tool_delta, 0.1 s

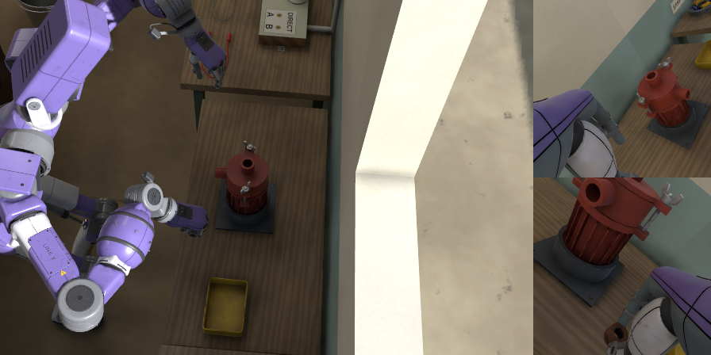R -131 1571 830, 0 100 0, 100 0 5, 9, tips 15 30 124, 15 65 125, 7 44 64, -10 42 57. L -99 1341 1144, 0 100 0, -83 0 56, 24, tips 15 -20 125, 15 -74 126, 7 -43 74, -10 -40 66. Base. Camera 2404, 3 84 54, 100 -4 0

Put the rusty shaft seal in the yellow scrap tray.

R457517485500501504491t502515496i502486496m500501499r499501499 L500500500500500500499t500501500i500500500m500500500r500500500 B500500500
